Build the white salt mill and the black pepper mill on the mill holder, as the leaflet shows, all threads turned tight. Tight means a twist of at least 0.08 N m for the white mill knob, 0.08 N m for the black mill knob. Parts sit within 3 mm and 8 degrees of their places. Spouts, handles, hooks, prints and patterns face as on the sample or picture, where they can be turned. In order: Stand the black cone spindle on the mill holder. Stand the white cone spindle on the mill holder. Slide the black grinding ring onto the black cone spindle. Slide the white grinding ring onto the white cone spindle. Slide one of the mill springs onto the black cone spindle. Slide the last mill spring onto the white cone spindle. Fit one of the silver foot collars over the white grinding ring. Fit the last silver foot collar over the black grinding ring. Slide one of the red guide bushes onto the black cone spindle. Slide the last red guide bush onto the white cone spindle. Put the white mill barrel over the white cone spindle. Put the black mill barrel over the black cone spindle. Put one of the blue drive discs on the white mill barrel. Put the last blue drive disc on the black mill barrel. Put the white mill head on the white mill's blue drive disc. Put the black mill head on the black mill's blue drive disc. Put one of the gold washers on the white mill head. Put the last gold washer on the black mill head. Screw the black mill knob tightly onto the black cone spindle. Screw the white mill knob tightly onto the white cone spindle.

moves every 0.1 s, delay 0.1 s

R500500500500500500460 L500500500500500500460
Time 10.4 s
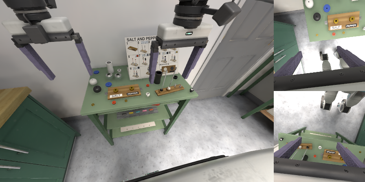C547 R532557320500600500402500479128e601502295 L438555322500600500598500521128e396499262

R500503502500501500460 L497502500500498500460
R501507505500502500460 L493505500499495500460
R503514511500505500500 L486510499498491500460
R505523517500509500500 L479514499498486499460
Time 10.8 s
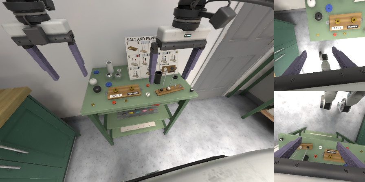C547 R532559322500600500402500482125e601503295 L436556322500600499597500526088e395500261

R507531523500512500460 L475517500498483499460
R508537527500513500460 L474518500497483499500
R509540530500514500460e499514507 L475518499497483498500
R508541530501515500479e498513507 L475518499497482498500
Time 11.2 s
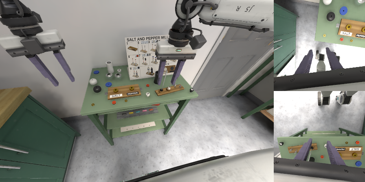C547 R535572330500600499400500497053e602509298 L427563322502600496589500547048e390504259

R507539529501514500500e497514508 L474518499498482498500
R508537528501514500500 L474518500498483499500
R507532524501512500500 L475518500498483499500
R505526519501509500500 L475518500498482498500
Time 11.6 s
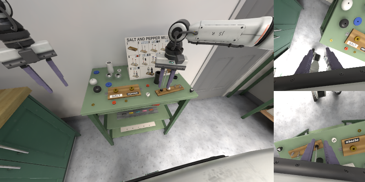C547 R539591345500600499402500522032e600516302 L414572322507600493570500571048e385509256

R503518514501507500500 L474517500498482497500
R502511508500504500500 L475517500498483498500
R501505504500502500500 L476517500499484498500e493507493
R501502502 L478516500499484498500
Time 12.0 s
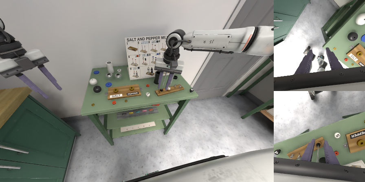C547 R540598350500600499405500530032e598520304 L403580322513599493549500587048e381514253

R500500500501500500500 L482512500499487498500
L488508500500492499500
L494504500500496500500
hold
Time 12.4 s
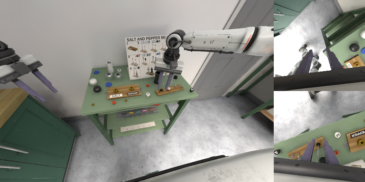C547 R540598350500600500405500531032e598520304 L396585322516598494534500594048e379516251

hold
hold
R501500504
R503501509
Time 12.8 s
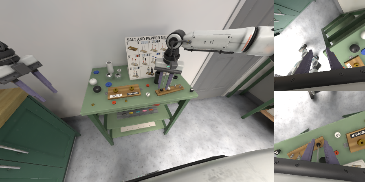C547 R540598350500600500405500531032e598520304 L396585322516598494533500595048e379516251

R504502513 L500500501
R505503516
R504502514
R503501509
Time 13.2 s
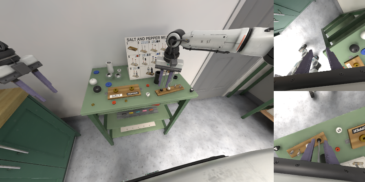C547 R542599356500600500405500531032e596521305 L396585322516599494533500594048e379516251

hold
hold
R500500500500500500468
hold
hold
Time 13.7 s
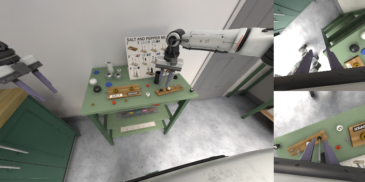C547 R543599358500600500405500531032e596521306 L396585322516599494533500594048e379516251

hold
hold
hold
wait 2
R500495500
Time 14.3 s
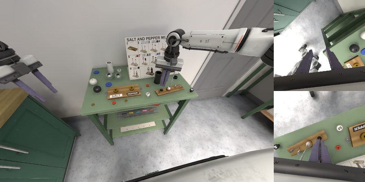C547 R543599358500600500405500531005e596521306 L396585322516598494533500594048e379516251

R499490500
R496484501
R490480501500501500500
R478478502500502500500e482487505
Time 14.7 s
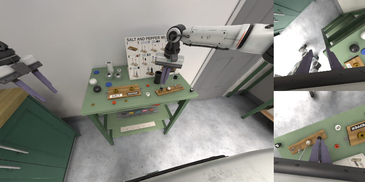C547 R542595358500600500405500531005e595520306 L396585322516599494533500594048e379516251

R466478503500503500500
R457480505500504500500
R452484505500505500500
R451490505500506500500
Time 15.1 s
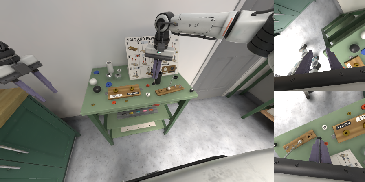C547 R525585360500600499407500536005e584515309 L396585322516599494533500594048e379516251

R450494506501506500500
R452499506501505500500
R455504505501505501500
R463507505501504501500
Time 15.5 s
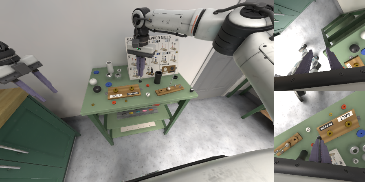C547 R504583362501600499410501544005e562516313 L396585322516599494533500594048e379516251

R472508504501503500500
R482507503500502500500
R490505502500502500500
R496502501
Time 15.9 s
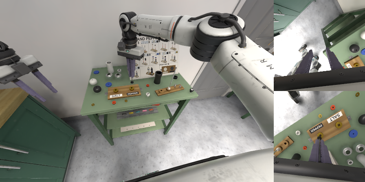C547 R493587363500600499412501548005e548519312 L396585322516599494533500594048e379516251

hold
hold
hold
R500504500
R500509500
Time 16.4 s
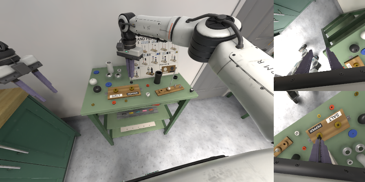C547 R492587364500600500413500549005e547520312 L396585322516598494533500594048e379516251

R500514500
R500517500
R500514500
R499508501
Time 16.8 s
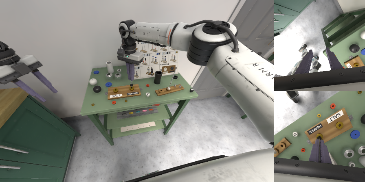C547 R492593363501600500413501548005e547523313 L396585322516598494533500594048e379516251

R499504500
hold
hold
hold
R500501500
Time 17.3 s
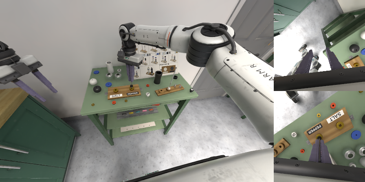C547 R492595364500600500413500548005e547524313 L396585322516598494533500594048e379516251

R500502500
R501504500
R500505500
R500505500
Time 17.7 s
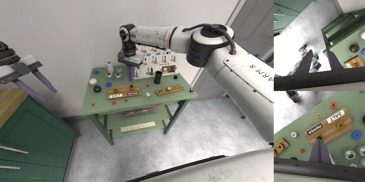C547 R492596364500600500413501549005e547524313 L396585322516598494533500594048e379516251

R500505500
R500505500
R500504500
R500503500
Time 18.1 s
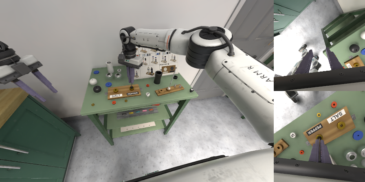C547 R492599364500600500413500549005e547525313 L396585322516598494533500594048e379516251

Re500497499
hold
hold
R500501500500500500535
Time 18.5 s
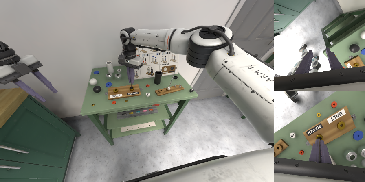C547 R492599364500600500413500549005e547525313 L396585322516599494533500594048e379516251

hold
hold
hold
hold
hold
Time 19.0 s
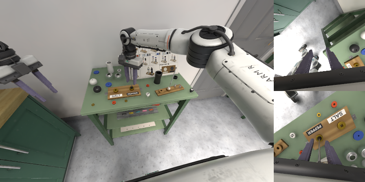C547 R492599364500600500413500549040e547525313 L396585322516598494533500594048e379516251

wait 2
R498500495
R497500489
R498499482
R501498476500500500492
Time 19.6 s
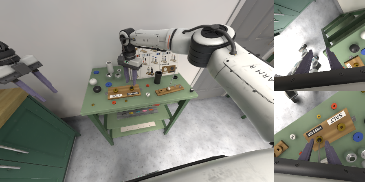C547 R491599361500600500413500548040e549524313 L396585322516598494533500594048e379516251

R510499474
R519499476
R522500480
R520500485
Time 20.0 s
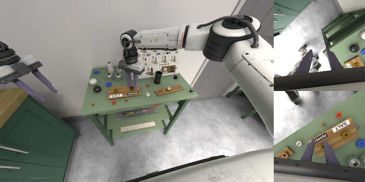C547 R495599351500600501413500548032e560520314 L396585322516598494533500594048e379516251

R514501489
R508501493
R504500497
hold
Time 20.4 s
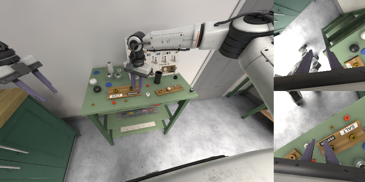C547 R502599345500600500412500548032e568518313 L396585322516598494533500594048e379516251

R500500500
hold
B501500501
B506500509
B514500524
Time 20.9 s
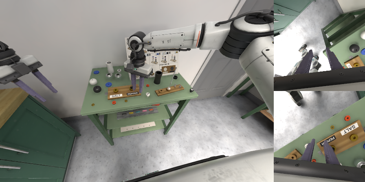C547 R502599345500600500413500548032e568518313 L396585322516598494533500594048e379516251

R499501501 L498501500 B524501541
R498501501 B532502554
B538502562
B539502565
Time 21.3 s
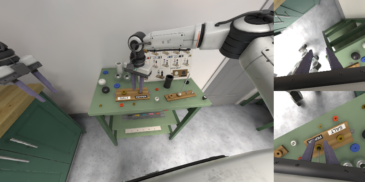C547 R502599345500600500413500548032e568518313 L395585322516599494533500594048e378516251

L500500500 B537502562
L500500499 B533502555
B526501543
B516501528
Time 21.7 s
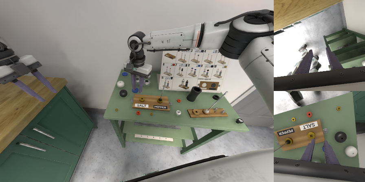C547 R502599345500600500413500548032e568518313 L395585322516598494533500594048e379516250

L502499500 B506500510
R502499499 B502500494
L502499500 B503500479
B506500466
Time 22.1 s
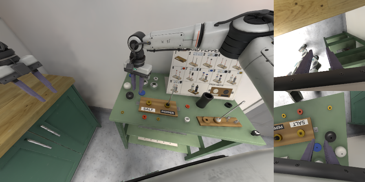C547 R502599345501600500413501548032e569518313 L396585322517598494533500594048e379517252

L501501502500500500500 B509500454
R501500500 B511499445
L501500501 B513499437
R501500500 B514499431
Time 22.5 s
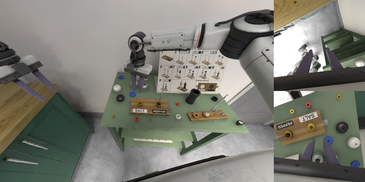C547 R502599345500600500413500548032e571518312 L396585322517598494533500594048e380517255

B514499428
R501500500 B514499428
B514499431
R500500500 B513499437
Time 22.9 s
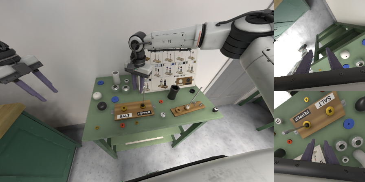C547 R503599345500600500413500549032e569518313 L396585322516598494533500594048e379516251

B511500445
B508500456
R499500499500500500500 B506500468
L499499499 B504500481
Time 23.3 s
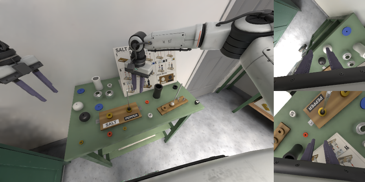C547 R503599345500600500413500548032e570518312 L396585322516598494533500594048e379516253

R499500500
R498499500 L499500499
hold
R500500500
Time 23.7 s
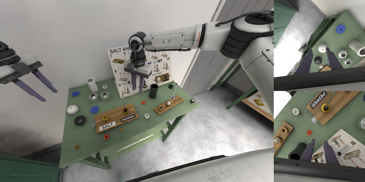C547 R502599345500600500413500548032e569518313 L396585322516598494533500594048e379516251

L500500500
hold
hold
hold
R504500498
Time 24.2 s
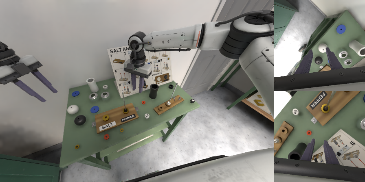C547 R502599345500600500413500548032e569518313 L396585322516598494533500594048e379517251

R510500494500499500500
R519500489500498500500
R527499484500497500500
R535499480500496500500
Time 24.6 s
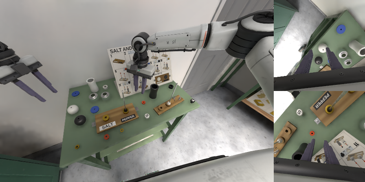C547 R507599343500600500412500547032e574517312 L396585322516598494533500594048e379517251

R540499477500496500500
R543500476499496500500
R543500476499496499500
R542500478499496499500e539500478
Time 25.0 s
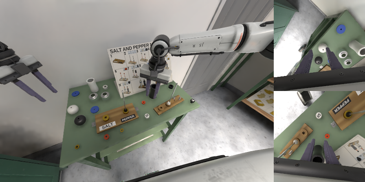C547 R524599333499600501409499542032e593517306 L396585322517598494533500594048e379517251

R538499482499497499500e535502478
R532499487500497499500e529504480
R526500491e523504483
R518500494499499499500e514503489
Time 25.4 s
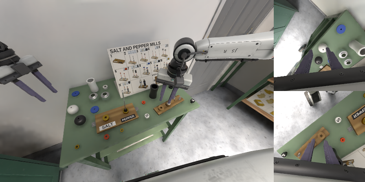C547 R540598325500600501407499537032e609518296 L396585322516598494533500594048e378517251

R511500497499499500500e506501494
Re503500497
R501500500
hold
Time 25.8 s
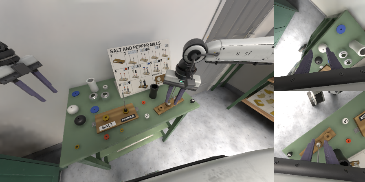C547 R546598323500600500407499536032e614519292 L396585322516598494533500594048e379517251

hold
R501500504
R503501509500500499500
R505502513
R505502516
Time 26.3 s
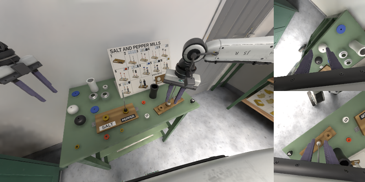C547 R546599325500600500407500536032e613519293 L396585322516598494533500594048e379517251

R504501513
R503501508
R502500504
hold
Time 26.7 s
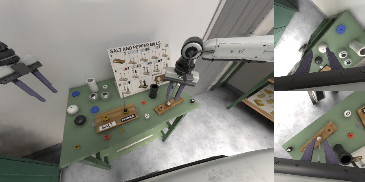C547 R548599331500600500407500536032e612520294 L396585322516598494533500594048e379517251

hold
R500500500500499500468
hold
hold
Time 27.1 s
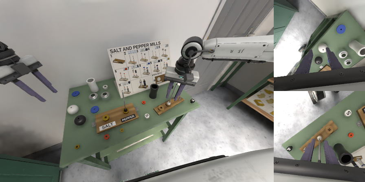C547 R549599331500600500406500535032e612520294 L396585322516598494533500594048e379517251

hold
hold
hold
hold
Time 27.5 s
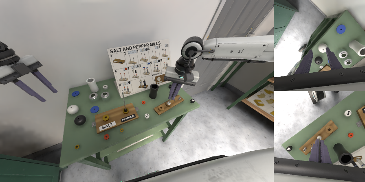C547 R549599331500600500406500535005e612520294 L396585322516598494533500594048e379517251

hold
R500495500
R499489499
R496481498
R490475495
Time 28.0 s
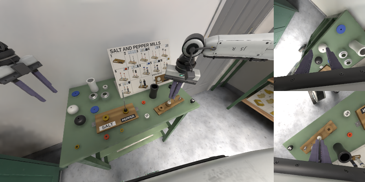C547 R548597331500600500406500535005e612519293 L396585322516598494533500594048e379516251

R478473488500501500500
R466474482e479480510
R458478479e471478513
R453483478500501500500e466481515
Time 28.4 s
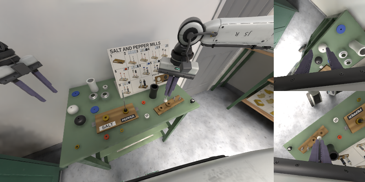C547 R537585325501600500407501536005e607513295 L396585322516598494533500594048e379517251

R450488479e462483516
R450492480e458485515
R449495482500501501500e455488514
R447497484500502501500e453490512
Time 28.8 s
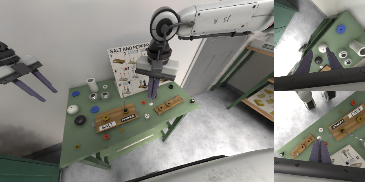C547 R515580316502600501407501537005e590505302 L396585322516598494533500594048e379516251

R447499485e450493509
R447502487500501501500e449496506
R446504490500502501500e448500504
R447507493e448503502
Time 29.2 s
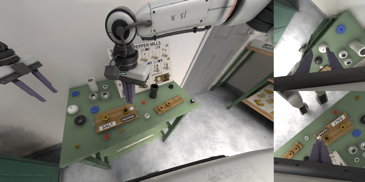C547 R494579310501600500408501539005e567501306 L396585322516598494533500594048e379516251

R448510496500501501500
R451511499500501501500
R459511500500501501500
R468509502501501501500
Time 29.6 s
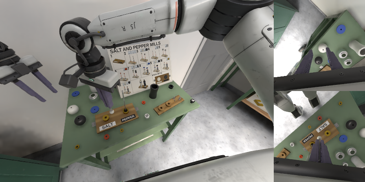C547 R469584307502600499409502541005e544504306 L396585322516598494533500594048e379517251

R479506503501501501500
R488504503
R495502502
hold
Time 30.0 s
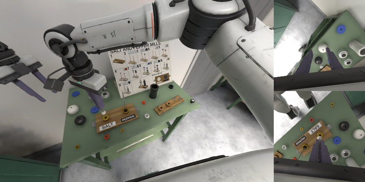C547 R460587308501600500409501542005e534508305 L396585322516598494533500594048e379517251

hold
R500504500
R500509500
R500514500500501500500
R499517500
